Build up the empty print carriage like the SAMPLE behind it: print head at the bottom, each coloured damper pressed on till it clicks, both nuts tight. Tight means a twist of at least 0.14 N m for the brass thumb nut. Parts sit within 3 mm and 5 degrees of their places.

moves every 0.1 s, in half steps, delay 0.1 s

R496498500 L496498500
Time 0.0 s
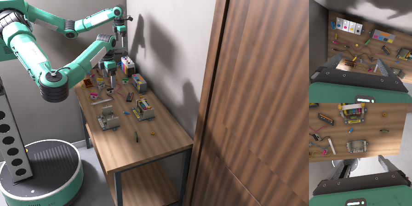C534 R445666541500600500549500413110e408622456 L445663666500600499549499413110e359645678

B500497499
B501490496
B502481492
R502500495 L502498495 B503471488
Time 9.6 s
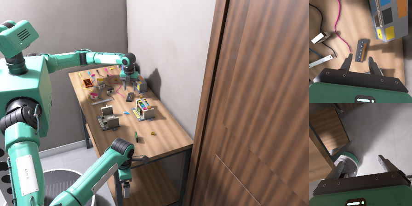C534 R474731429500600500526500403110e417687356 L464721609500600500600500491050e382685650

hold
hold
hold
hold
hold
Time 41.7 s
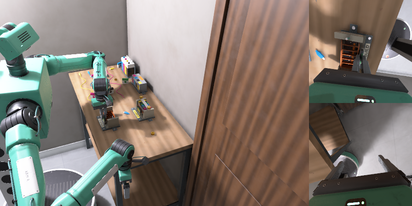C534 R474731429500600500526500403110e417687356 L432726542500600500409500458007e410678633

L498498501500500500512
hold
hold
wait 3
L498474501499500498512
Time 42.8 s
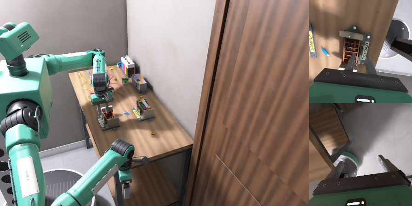C534 R474731429500600500526500403110e417687356 L432715544500600500409500460031e410671634

L467466574500522500500
L461486589500528500500
L457494593500530500500
L453498600503530501500
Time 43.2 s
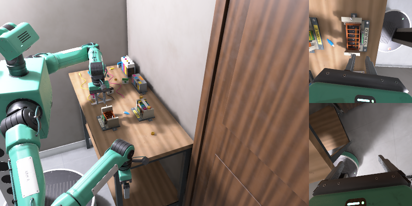C534 R474731429500600500526500403110e417687356 L426709559500600499403500475031e392668648

L452500607503532501500
L453500611500534500500
L450500610500534500500e344480547
L452502607502534499500
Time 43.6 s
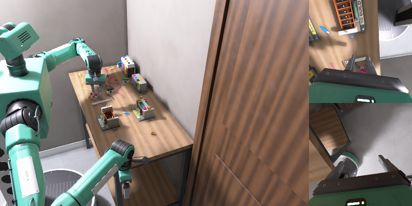C534 R474731429500600500526500403110e417687356 L416709581500600499400500498031e362666660

L455510599503532501500
L462528586503528501500
L469544571500524500500
L480548544500514500500
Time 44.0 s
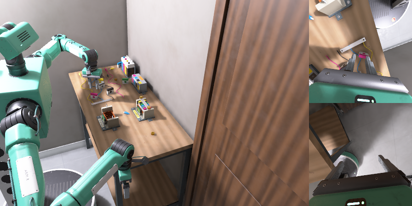C534 R474731429500600500526500403110e417687356 L408713600500600500402500519031e336663662

L489542522502506499500
L496524505
L498508501
L499500498500500500500
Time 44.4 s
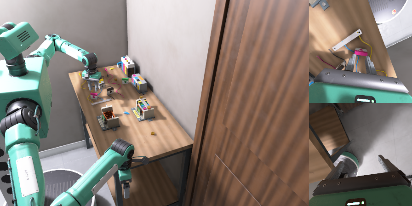C534 R474731429500600500526500403110e417687356 L406720605500600500403500524031e332663662

hold
L497498499
hold
L497508499500500500529
L497524499
L496536497
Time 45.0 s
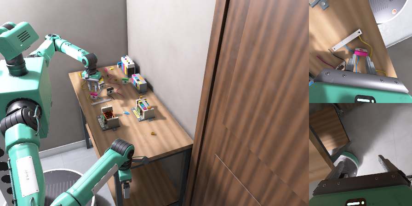C534 R474731429500600500526500403110e417687356 L406721604500600500403500524041e332664662

L497536499
L497526499
L498512501
hold
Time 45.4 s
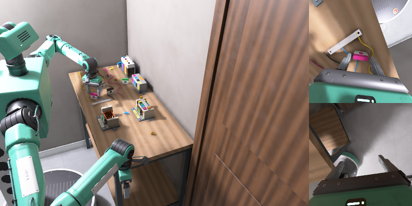C534 R474731430500600500526500403110e417687356 L406728604500600500403500524060e333665662

hold
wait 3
L498500496
hold
hold
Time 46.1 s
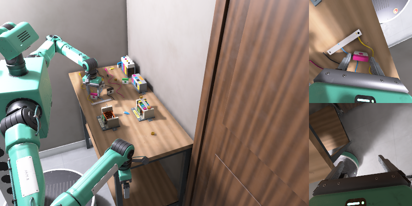C534 R474731429500600500526500403110e417687356 L406728604500600500403500524060e333665662

L500498500
hold
L500498500500500500460
L497498499500500500460
L497498499500500500460
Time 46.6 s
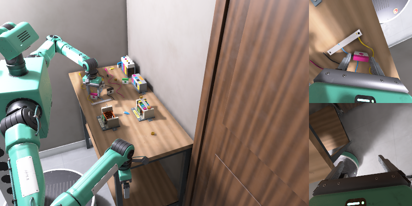C534 R474731429500600500526500403110e417687356 L406728604500600500403500524046e333665662

L497498499500500500490
L498500501500500500490
L498500501500500500490
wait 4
L499474498
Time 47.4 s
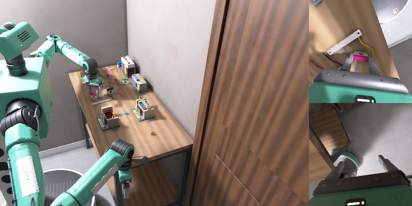C534 R474731429500600500526500403110e417687356 L406728604500600500403500524045e333665662

L499444498
L503412496
L505396488500496500500
L521402462500488500500
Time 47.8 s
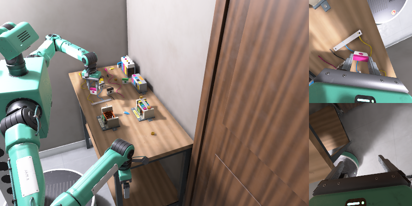C534 R474731429500600500526500403110e417687356 L407713603500600500403500523045e334663662

L538420435500482500500e610492503
L552452411500476500500
L558478399500472500500
L559494394498470501500
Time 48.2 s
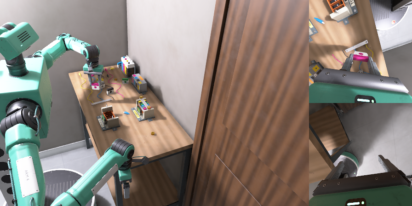C534 R474731429500600500526500403110e417687356 L416701587500600501400500507045e361662660

L561498393497468499500
L559500394499468498500
L557500395499470498500e633500434
L558498397499470498500e623494426
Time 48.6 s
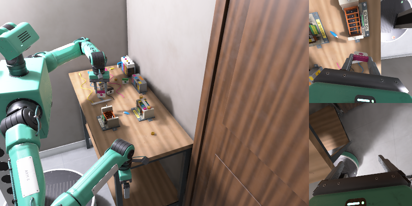C534 R474731429500600500526500403110e417687356 L429701565500600501401500485045e392664648

L558498399497470499500e609494424
L552502407498472501500
L546508417499476498500
L539522432499480498500
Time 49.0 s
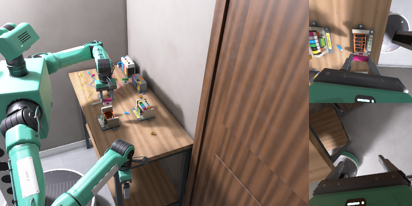C534 R474731429500600500526500403110e417687356 L440702545499600501406500465045e412663632

L532536445499484498500
L517550468497490499500
L505558488
L496556502
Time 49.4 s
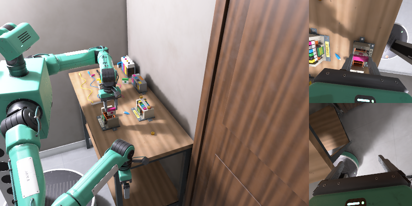C534 R474731429500600500526500403110e417687356 L445712537500600500409500458045e418669626

L497544504
L498524501
L498508501
hold
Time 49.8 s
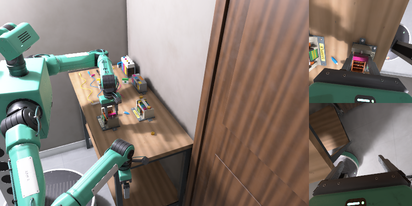C534 R474731429500600500526500403110e417687356 L445718537500600500409500458045e417672626

hold
hold
hold
hold
hold
L496498502
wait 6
L498500501503500501500
hold
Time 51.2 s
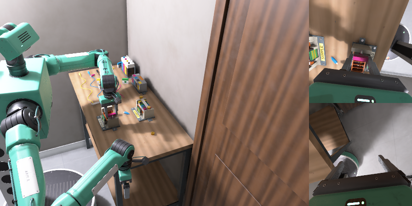C534 R474731429500600500526500403110e417687356 L445718537500600500409500458045e417672626

L496504502501498502500
L497506504
L497510504500500500500
L498510501
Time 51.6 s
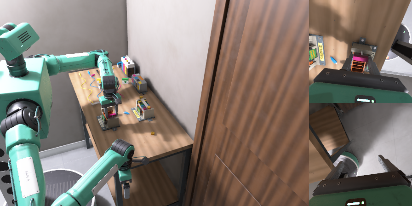C534 R474731429500600500526500403110e417687356 L445720538499600501409499458045e417673626

L497510499
L497510499
L496510502
hold
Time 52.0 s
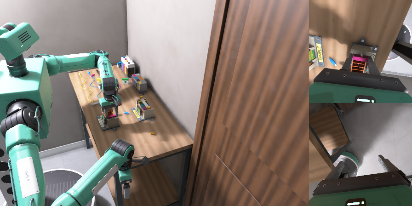C534 R474731429500600500526500403110e417687356 L444722537499600501409500458045e417674626

L498502501
L498498501
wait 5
L498500501
L498504501
L498508501
L498514501
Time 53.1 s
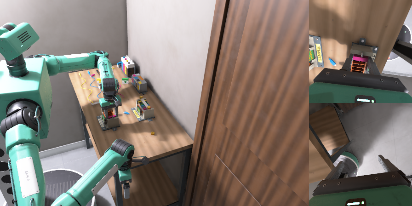C534 R474731429500600500526500403110e417687356 L444722537499600501409500458045e417674626

L498518501
L498522501
L498528501
L498500501
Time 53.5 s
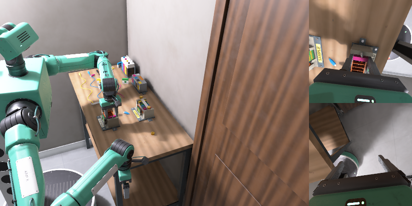C534 R474731429500600500526500403110e417687356 L444723537500600501409500458045e417675626

hold
hold
L496498502
hold
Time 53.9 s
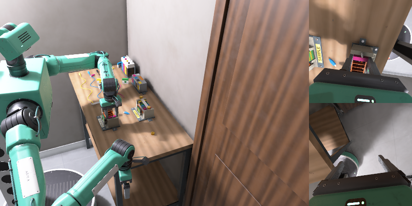C534 R474731429500600500526500403110e417687356 L445723537499600501409500458045e417675626

hold
L498498501500500500513
hold
hold
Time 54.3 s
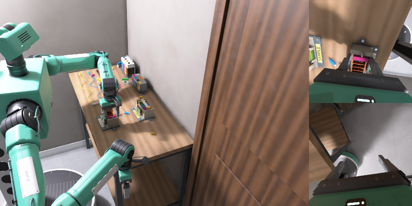C534 R474731429500600500526500403110e417687356 L445722537499600501409500458058e417675626

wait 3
L498472501499500498503
L498444505
L491432525499496498500
L481440553500494500500
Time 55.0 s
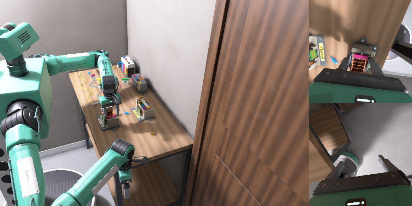C534 R474731429500600500526500403110e417687356 L445715538500600500409500458058e416670627

L473460578500492500500
L468480594500490500500
L463494606500488500500
L459498615500486500500e390494579
